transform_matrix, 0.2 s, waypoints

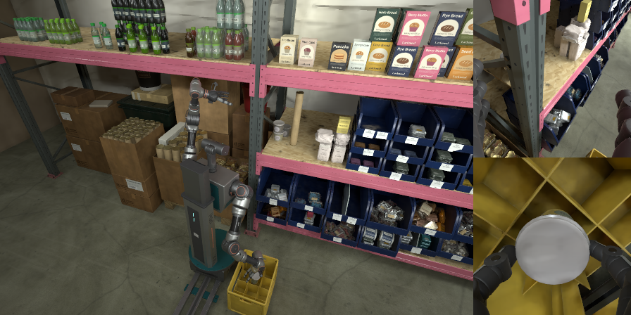R 28 -415 196, -2 1 -100, -86 50 2, 67, tips 0 -44 145, 23 91 138, 0 41 147, -23 91 138. L 309 44 1490, 70 -63 -34, -67 -74 0, 126, tips 0 76 145, 23 -74 147, 0 -74 147, -23 -74 147. Base. Camera -1067 -1024 2171, 67 49 -55, 59 -81 0
right matrix: -0.504 -0.864 -0.019 0.028 -0.864 0.503 0.012 -0.415 -0.001 0.022 -1.000 0.196; gripper: 0.067; thumb: 0.000 -0.044 0.145; index: 0.023 0.091 0.138; middle: 0.000 0.041 0.147; ring: -0.023 0.091 0.138
left matrix: 0.254 -0.668 0.700 0.309 -0.226 -0.744 -0.629 0.044 0.941 0.002 -0.340 1.490; gripper: 0.126; thumb: 0.000 0.076 0.145; index: 0.023 -0.074 0.147; middle: 0.000 -0.074 0.147; ring: -0.023 -0.074 0.147
base: 0.000 0.000 0.000

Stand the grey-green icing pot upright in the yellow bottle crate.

right matrix: -0.504 -0.861 -0.068 0.026 -0.864 0.502 0.043 -0.415 -0.003 0.080 -0.997 0.162; gripper: 0.051; thumb: 0.000 -0.040 0.145; index: 0.023 0.093 0.137; middle: 0.000 0.035 0.147; ring: -0.023 0.093 0.137
left matrix: 0.254 -0.668 0.700 0.309 -0.226 -0.744 -0.629 0.043 0.941 0.001 -0.340 1.490
